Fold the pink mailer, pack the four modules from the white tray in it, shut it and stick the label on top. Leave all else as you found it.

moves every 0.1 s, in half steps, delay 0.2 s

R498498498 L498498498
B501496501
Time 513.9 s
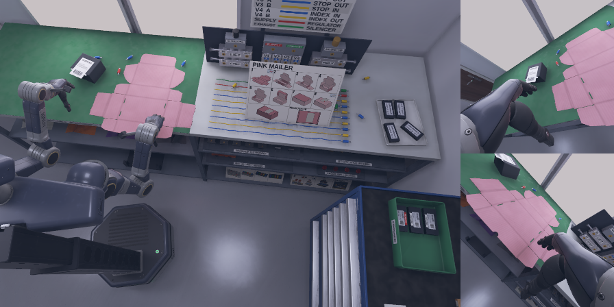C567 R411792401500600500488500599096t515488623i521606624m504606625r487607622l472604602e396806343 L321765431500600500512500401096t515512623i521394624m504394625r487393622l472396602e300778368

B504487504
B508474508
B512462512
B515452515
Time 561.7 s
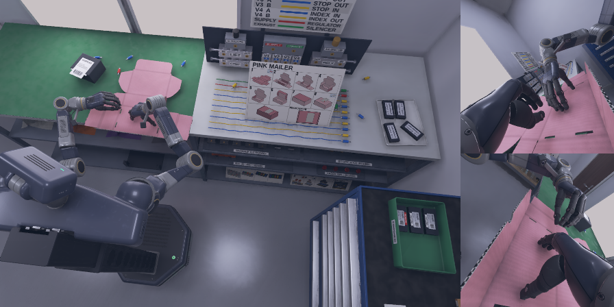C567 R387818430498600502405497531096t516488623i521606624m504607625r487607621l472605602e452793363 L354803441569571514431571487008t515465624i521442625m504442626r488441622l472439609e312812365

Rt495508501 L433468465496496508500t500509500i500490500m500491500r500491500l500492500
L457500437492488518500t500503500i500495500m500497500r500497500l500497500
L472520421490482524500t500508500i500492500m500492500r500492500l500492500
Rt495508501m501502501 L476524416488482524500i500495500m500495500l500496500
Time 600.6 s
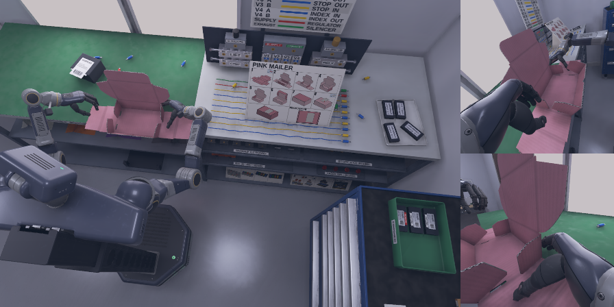C567 R413817438428567484459476588096t528483621i521599626m504607625r488607621l472605602e449806350 L334788428536593490423524441032t515477624i521430625m504429625r488429622l473427609e293805370

Rt487516504 L476504480488474478500t500503500i500496500m500496500r500496500l500497500
Rt487516504 L480504478490476476500i500498500
Rt487513503 L480504476490476476500t501504500i500497500m500497500r500497500l500496500
Rt487512503i500494501 L480504476490476476500m500498500r500498500
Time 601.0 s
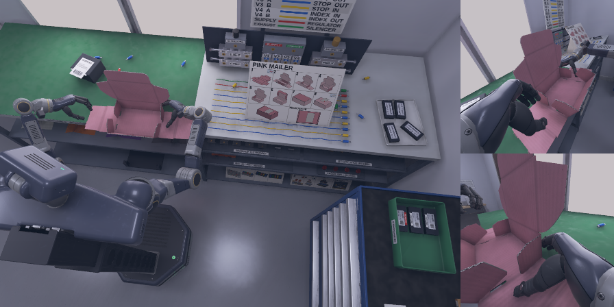C567 R413817438428567484459476588096t529487622i521599626m504607625r488607621l472605602e450806350 L328788424552585489441527424040t514481624i521425625m504425625r488424622l473423609e291809363

Rt486511503 L480504476490474476500t500504500i500497500m500497500r500497500l500496500
L480506476487474474500l500498500
Rt485510503 L480506476487476474500t500504500i500497500m500497500r500497500l500497500
Ri500494502 L482506476490476476500
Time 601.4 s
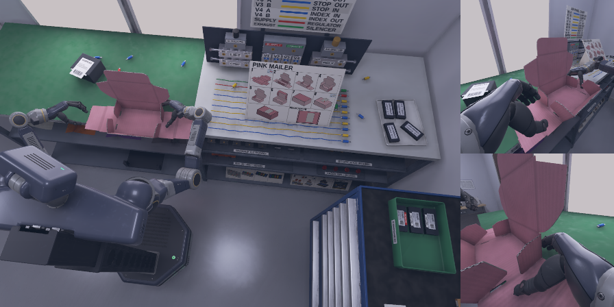C567 R413817438428567485459476588096t530488623i521598626m504607625r488607621l472605602e449806350 L324788419568573495462529412047t515484624i521422625m504422625r487421622l473419609e295816354

Rt484510502i500493501 L482506476490476476500t500503500i500496500m500496500r500496500l500497500
Rt483509502i500494501 L482506476490476476500m500497500r500497500
Rt483509502 L481506474488476476500t500503500i500496500m500496500r500496500l500497500
Rt482509502 L479506474488474476500
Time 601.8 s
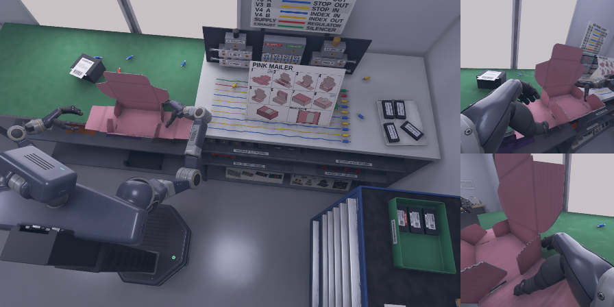C567 R413817438427567485459476588096t529488623i520597626m504607625r488607621l472605602e449806350 L320789415581559503484527405054t515488624i521419625m504418625r487418622l473416609e300821343

L482506476490474476500t500504500i500497500m500497500r500497500l500497500
Rt481509501i501495501 L484506476489476474500
Rt480508501 L484518476490478478500t500503500i500498500m500498500r500498500l500498500
Rt479507501 L486540480492484484500
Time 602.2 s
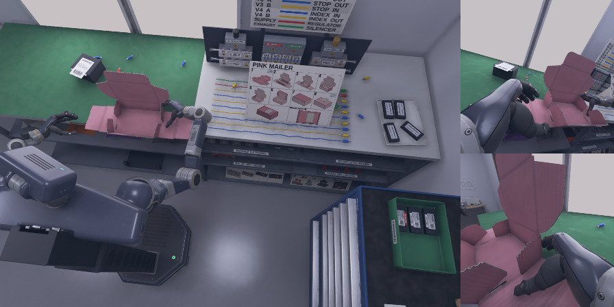C567 R413817438427567485459476588096t529488623i520598626m504607625r488607621l472605602e449806350 L316790410588544515507519402061t515491624i521415625m504415625r487414622l473412609e308824332

Ri501494501 L490564488496490490500
Rt478507501 L492588492
L494600496
Rt477507500i502494501 L498600498
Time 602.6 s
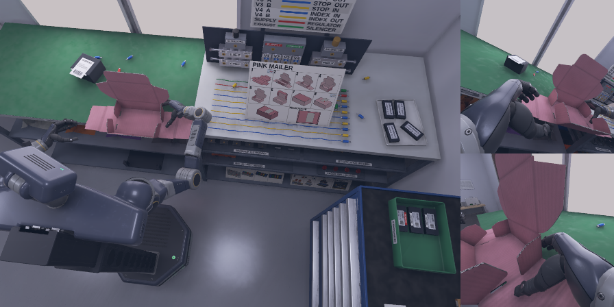C567 R413817438427567485459476588096t528488623i520597626m504607625r488607621l472605602e449806350 L314800407591535523520513403064t515493624i521414625m504414625r487413622l473411609e316824321

Ri502494502 L504592500
Rt477507500i502493502 L508584504
Ri502494502 L506562504
Ri501496501 L504530502
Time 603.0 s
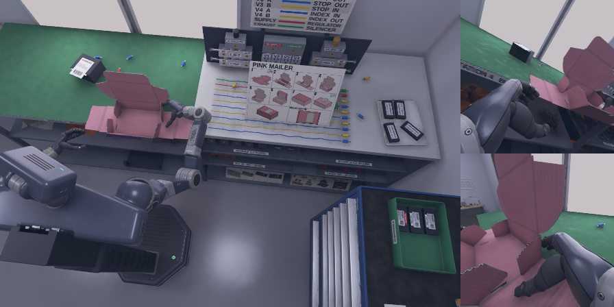C567 R413817438427567485460476588096t527487622i521597627m504607625r488607621l472605602e449806350 L314821407591535523519513403064t515493624i521414625m504414625r487413622l473411609e322823314

Ri501497500
Ri501498500
Rt477507500i501500499
Ri500502499
Ri500504498
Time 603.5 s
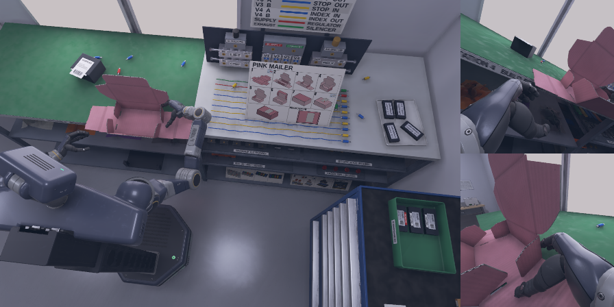C567 R413817438427567485460476588096t527486622i522597627m504607625r488607621l472605602e449806350 L314827407591535523519513403064t515493624i521414625m504414625r487413622l473411609e322823313

Rt478507500i500505498 L500498498
Ri501506498
Ri501507498
Rt479506500i501507498
Rt480506500i501507498
Rt481505500
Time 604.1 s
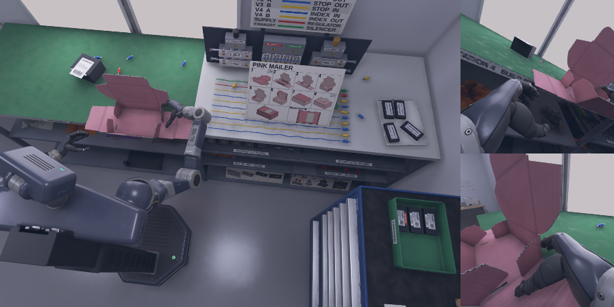C567 R413817438427567485460476588096t527488623i521601626m504607625r488607621l472605602e449806350 L314827407591535523519513403064t515493624i521414625m504414625r487413622l473411609e323823313

Rt482505500i501502499
Rt483505500
Rt483504500 L506498510
Rt484504500 L510498522
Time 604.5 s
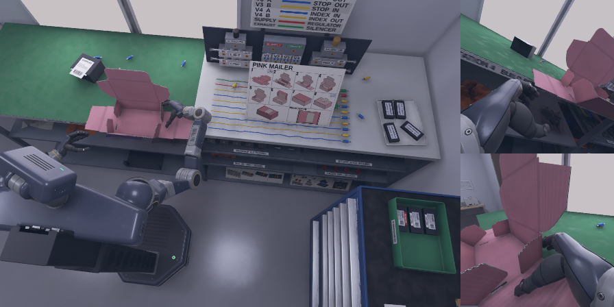C567 R413817438427567485460476588096t528488623i521607624m504607625r488607621l472605602e449806350 L314827407591535523519513403064t515493624i521414625m504414625r487413622l473411609e323823313

Rt485505500i501501499 L513498528500498500500
L513496526
L510478518
L506460508i500499500m500499500r500499500
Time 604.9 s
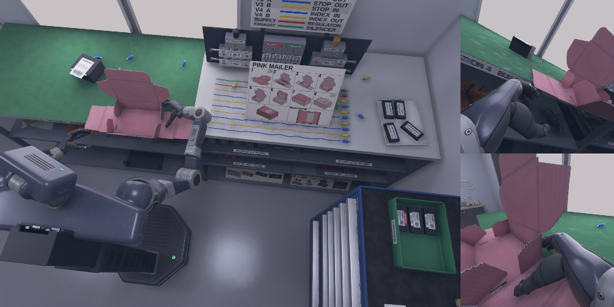C567 R413817438427567485460476588096t529488622i521606624m504607625r488607621l472605602e449806350 L316826411591535523520513403064t515493624i521414625m504414625r487413622l473411609e321823314

Rt484505501 L504450504502500502500
L508450504504502506500t500501500i500498500l500499500
L512450506506504510500i500498500m500499500r500499500
L514450506506506514500t500503500i500496500m500498500r500497500l500497499
